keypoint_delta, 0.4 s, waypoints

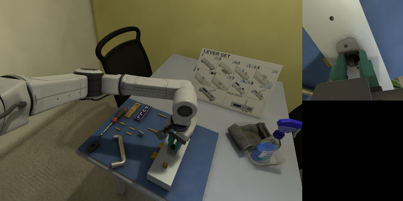R 127 564 391, 0 100 0, 74 0 -67, 23. Base. Camera 1415, 4 65 76, 100 -6 0

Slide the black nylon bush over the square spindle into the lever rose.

R500498501517501485483501516 B500500500
